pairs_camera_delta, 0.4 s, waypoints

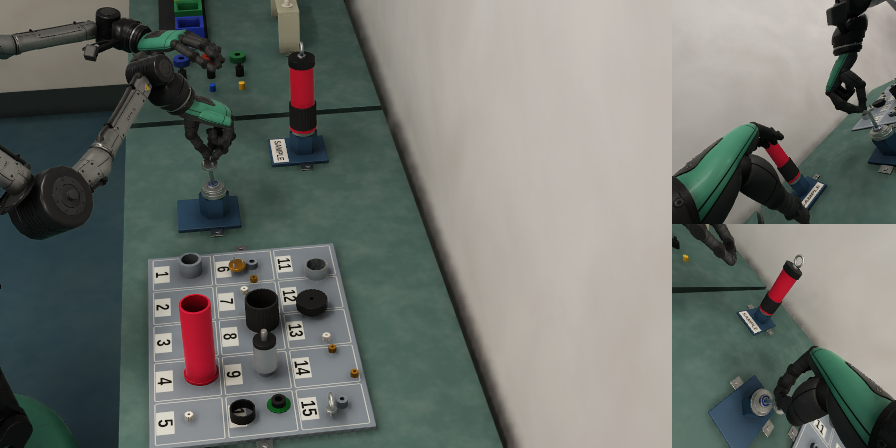R -226 -129 2025, 0 82 58, 87 -28 40, 0, tips 14 39 121, 20 43 121, 8 54 123, -10 40 60, -21 39 54. L -274 -281 2193, 64 76 14, -63 41 67, 96, tips 15 12 123, 21 -106 124, 4 -106 125, -12 -107 122, -28 -104 102. Base. Camera 1184, 0 -82 -58

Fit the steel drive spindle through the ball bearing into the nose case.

R: position x=+0 y=+3 z=+0 rotation rx=-0.6 ry=+0.0 rz=+0.1 thumb thumb_x=+1 thumb_y=+4 thumb_z=-1 index index_x=+2 index_y=+7 index_z=+2 middle middle_x=-1 middle_y=+1 middle_z=-1 ring ring_x=+0 ring_y=+1 ring_z=+1 little little_x=+0 little_y=+0 little_z=+0 | L: position x=+0 y=+0 z=+0 | base forward=+0 left=+0 turn_left=+0.0
